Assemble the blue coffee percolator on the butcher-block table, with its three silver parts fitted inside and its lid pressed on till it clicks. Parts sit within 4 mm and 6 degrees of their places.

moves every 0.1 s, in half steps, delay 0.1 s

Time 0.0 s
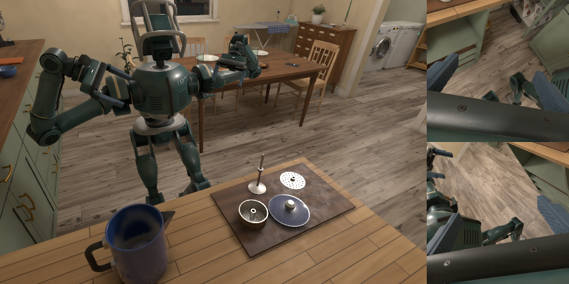C535 R430583439582552522497543410110e349621431 L517597499473568432405491530110e561607587

hold
R500496500 L500496500
R500488500e500488500 L500488500e500488500
R500476500e500476502 L500476500e497474504
R500464500e498464502 L500464500e497462506
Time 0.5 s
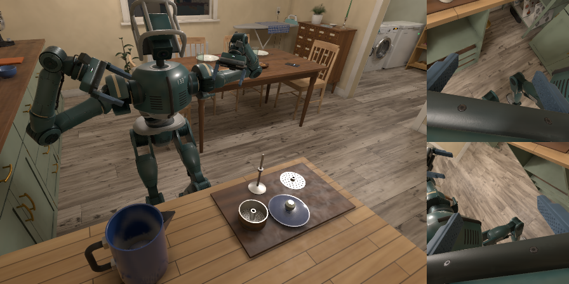C535 R430581439582552522497543410110e349620431 L517595499473568432405491530110e561607587

R500456500e500456500 L500454500e500456498
R500448500e505450497 L500448500e509456485
R500444500e505446495 L500444500e511454484
R500446500e503448496 L500446500e506452489
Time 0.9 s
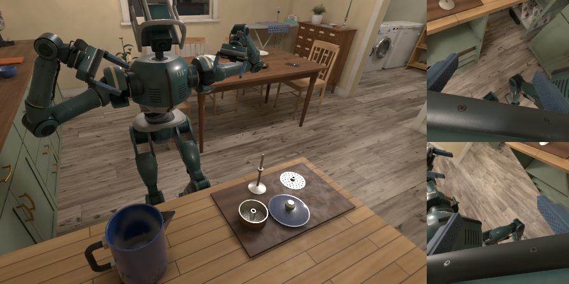C535 R430571439583552522497543410110e349611431 L517585499473568432405491530110e562598586

R500452500e500454498 L500454500e500454498
R500460500e500460500 L498460500e500458502
R500464500e498462502 L500462500e497460506
R500460500e500460500 L500460500e500460500
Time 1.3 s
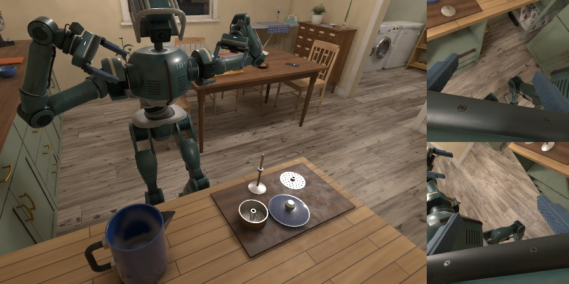C535 R430562439582552522497543410110e350601430 L517575499473568432405491530110e562589585

R500460500e500460500 L500460500e500460500
R500460500e500460500 L500460500e500460500
R500462500e500462502 L500462500e497460504
R500458500e500458500 L500460500e500458500
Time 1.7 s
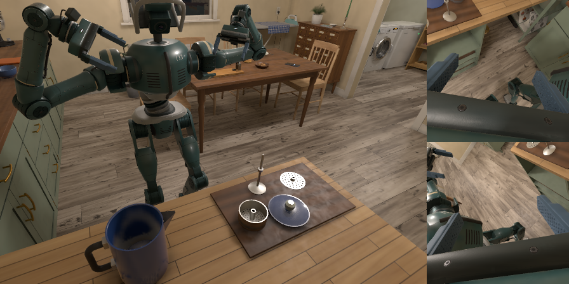C535 R430553439582552522497543410110e350592430 L517567499473568432405491530110e562580585

R500456500e500456500 L500456500e500456500
R500456500e500456500 L500456500e500454500
R500456500e500456500 L500456500e500454502
R500458500e498456502 L500458500e495454507
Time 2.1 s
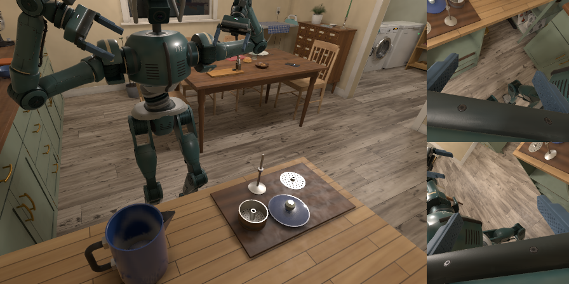C535 R430543439582552522497543410110e350581430 L517556499473568432405491530110e562569585

R500466500e493462505 L500464500e491454517
R500478500e493474505 L500476500e489464516
R500488500e497486504 Le494484509
hold
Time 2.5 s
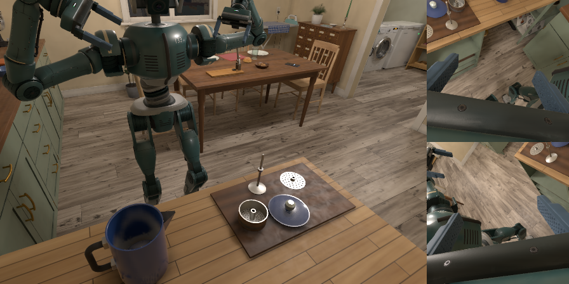C535 R430538439582552522497543410110e349576431 L517551499473568432405491530110e561562587

hold
hold
hold
L500498500 B501501500
B504504500
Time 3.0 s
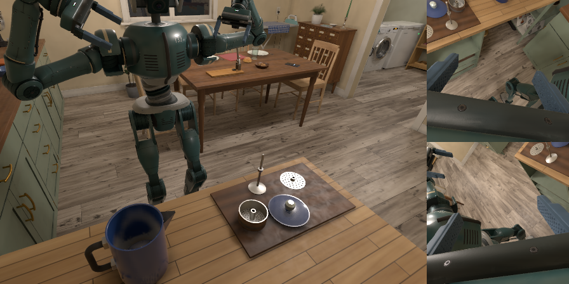C535 R430538439582552522497543410110e349575431 L517551499473568432405491530110e561562587

B508510500
B513517500
B517523500
B522527500
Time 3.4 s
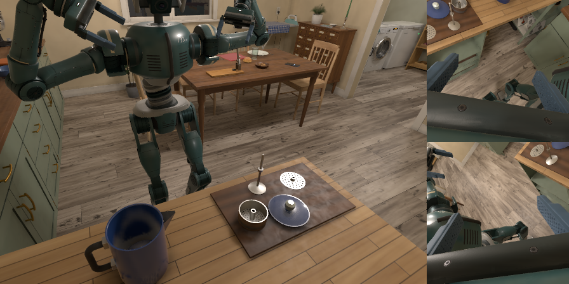C535 R435537438583552522497543410110e357575429 L523551498473568432405492530110e569562586

B525531500
B527534500
B528536500
B529537500
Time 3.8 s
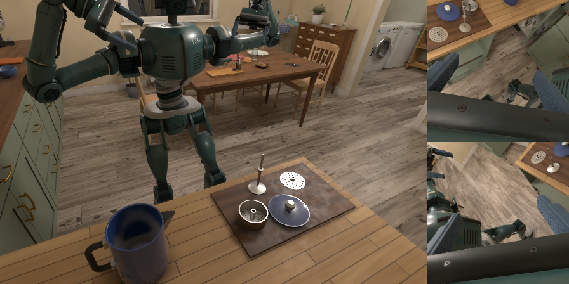C535 R450538435583552522497543410110e369575427 L537551495473568432405492530110e581562583

B529536500
B528535500
B526533500
B523529500
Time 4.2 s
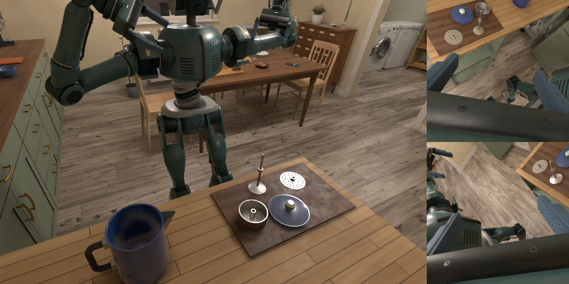C535 R469538431583552522497543410110e388575423 L557551491473568432405491530110e600562579

B520524500
B516519500
B511514500
B506508500
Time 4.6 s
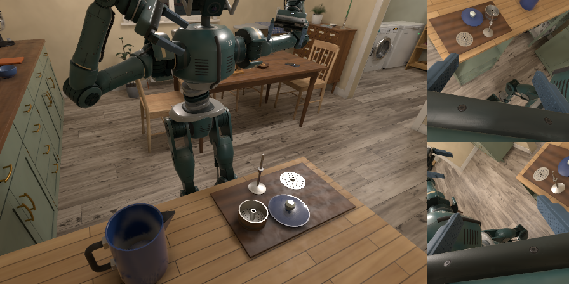C535 R483538428582552522497543410110e402575420 L571551488472568432405491530110e614562576

hold
hold
hold
hold
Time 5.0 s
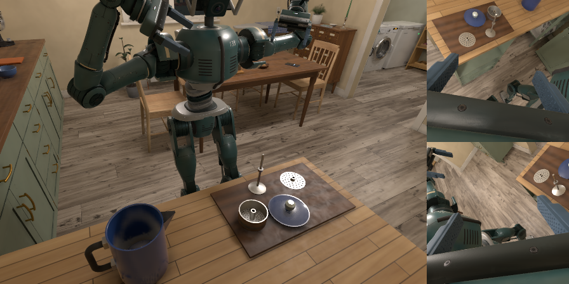C535 R485537428582552522497543410110e405575420 L573551488472568432405491530110e616562576

hold
R511512496500502502460
R522526489497506506460
R537544484496510510460
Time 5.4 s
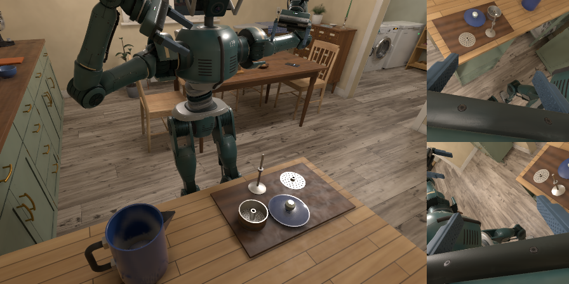C535 R486538428582552521496543410104e405575420 L573551488473568432405491530110e616562576

R550558478494512513460
R561572472493516517464
R568580469493518519500
R570582469491518519500
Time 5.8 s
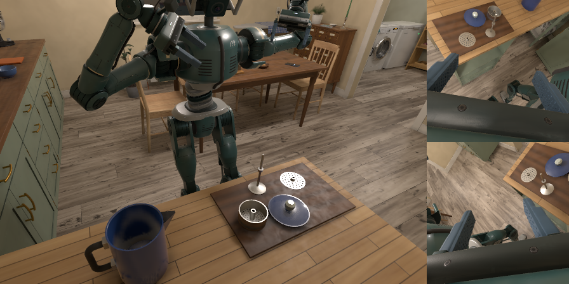C535 R498552422578562511483537409064e409577417 L573551488473568432405491530110e616562576

R570582469491518519500
R570582467491520519500
R568582467493520519500
R568582469493520519500
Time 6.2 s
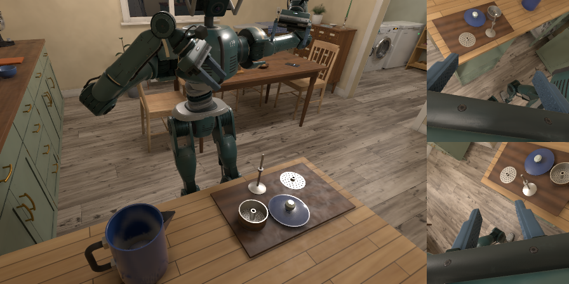C535 R511567417570571499469529410050e417579413 L573551488473568432405492530110e616562576

R568584469491520519500
R568582469491520519500
R568582469491518519500
R570582469491518519500
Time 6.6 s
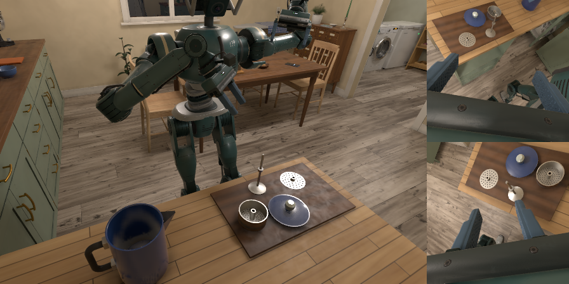C535 R525585410559580485453519414050e430582409 L573551488473568432405492530110e616562576

R568582469491520519500
R561576472493518517500
R555566475493516515500
R540548480494512511500
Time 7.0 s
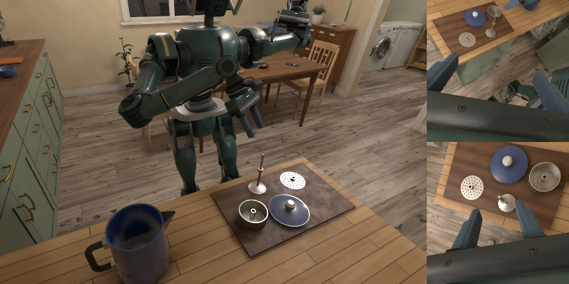C535 R539601404545585474441506420050e446586408 L573551488473568432405491530110e616562576

R527532486496508510500
R513516492
hold
hold
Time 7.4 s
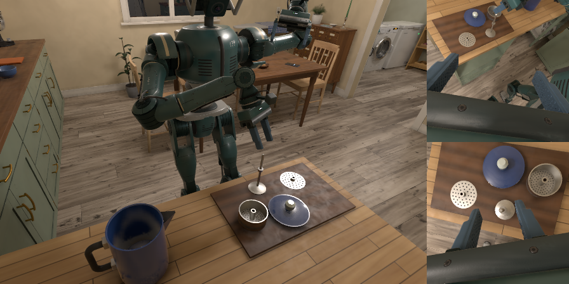C535 R545609401537587469436500423050e454587408 L573551488473568432405491530110e616562576

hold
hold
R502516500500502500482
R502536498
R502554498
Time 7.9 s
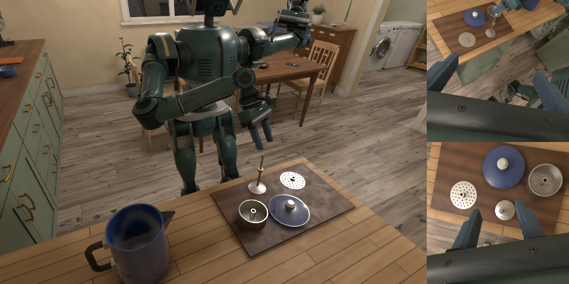C535 R546610401538587469436500423050e454587408 L573551488473568432405491530110e616562576

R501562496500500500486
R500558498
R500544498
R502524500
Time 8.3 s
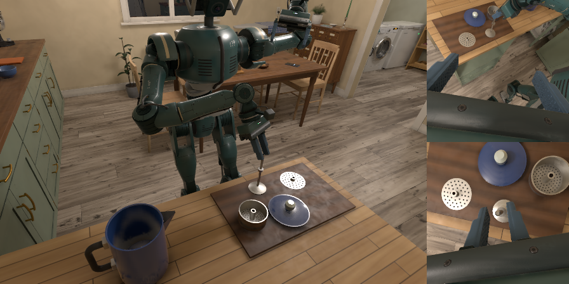C535 R546623401537587469436500424027e452594410 L573551488473568432405491530110e616562576

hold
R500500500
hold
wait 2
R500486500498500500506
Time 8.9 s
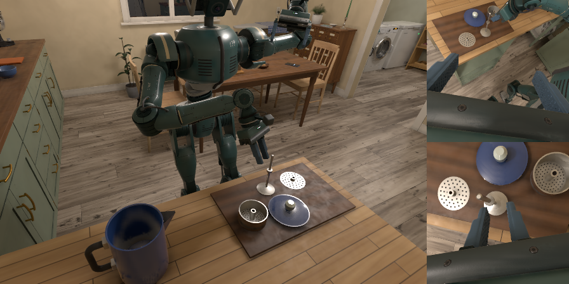C535 R546625401537587469436500424027e452594411 L573551488473568432405491530110e616562576

R502472500
R506456499
R511452498500498500500
R527468496500496498500
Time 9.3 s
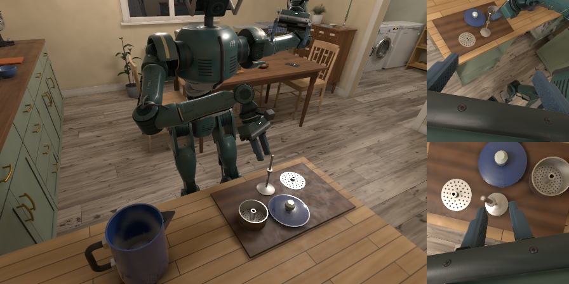C535 R547620401538587468435500424033e453592410 L573551488473568432405491530110e616562576

R539494494500496498500
R535522496500496500500
R519540497500498500494
R506546499
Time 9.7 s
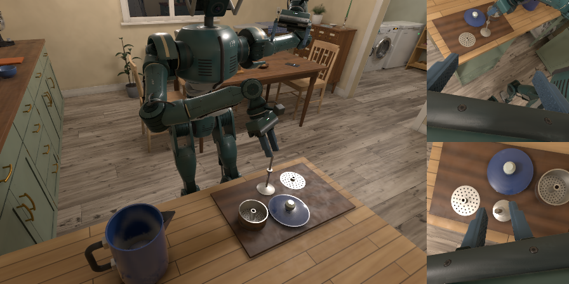C535 R553617400539587469438500422033e459590410 L573551488473568432405491530110e616562576

R500536500
R500522500
hold
hold
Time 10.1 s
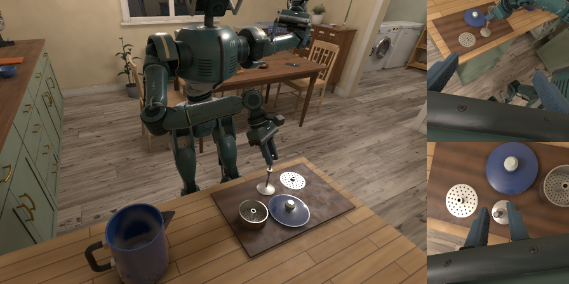C535 R554625400539587469438500422027e459594411 L573551488473568432405491530110e616562576

hold
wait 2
R500500500500500500474
hold
hold
